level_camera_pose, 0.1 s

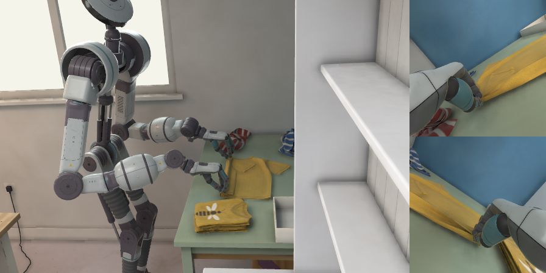R 18 868 1653, 43 90 -6, 89 -43 -11, 0, tips 21 49 153, 30 60 154, 7 62 154. L 65 870 2029, 42 90 -6, -90 43 10, 0, tips 19 -45 154, 26 -64 155, 6 -62 154. Base. Camera 1685, -2 35 94, 100 7 0
R504717663543590494589457489000t500500500i500500500m500500500 L516718757542590494410543510000t500500500i500500500m500500500 B500500500

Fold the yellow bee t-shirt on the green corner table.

R503718663543590494590457489000t504530487i498481491m500491495 L515718757542591494410542510000t505467486i503521491m501508496
